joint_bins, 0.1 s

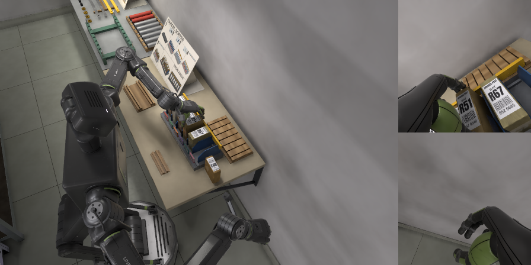R joints 109 68 -105 108 -108 60 -135, 521 -322 263, 2 1 -100, 100 1 2, 26, tips 15 26 125, 24 67 125, 6 67 125, -10 40 66, -22 39 59. L joints 89 74 -102 135 39 -76 89, 418 291 175, 7 0 -100, -95 -30 -7, 94, tips 15 8 124, 24 -102 126, 6 -101 126, -10 -42 56, -22 -41 51. Torso joints 439. Base. Camera 249 -611 1326, 13 58 -81, 98 -20 1

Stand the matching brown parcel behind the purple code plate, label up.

128 128 128 128 128 128 128 68 128 128 128 128 128 128 128 128 128 128 128 128 128 128 128 127 128 128 128 127 129 128 210 128 128 128 128 128 128 128 128 128 128 128 128 128 128 128 128 128 128 128
